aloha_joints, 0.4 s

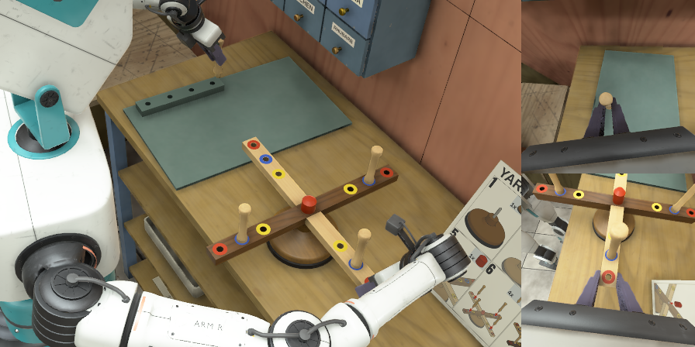R joints 78 29 -77 48 -76 86 -85, 594 -183 889, -9 45 -89, 98 20 0, 36. L joints 67 81 -68 105 -118 71 54, 514 504 941, 46 23 -86, 44 -90 0, 14. Torso joints 356. Base. Camera 49 -795 2002, 29 62 -73, 93 -36 7
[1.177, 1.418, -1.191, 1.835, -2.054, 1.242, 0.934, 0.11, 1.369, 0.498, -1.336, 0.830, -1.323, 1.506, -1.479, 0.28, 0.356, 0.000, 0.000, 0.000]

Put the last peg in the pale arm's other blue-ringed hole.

[1.286, 1.318, -1.239, 1.996, -2.056, 1.358, 1.014, 0.00, 1.368, 0.497, -1.335, 0.829, -1.323, 1.505, -1.481, 0.00, 0.357, 0.000, 0.000, 0.000]
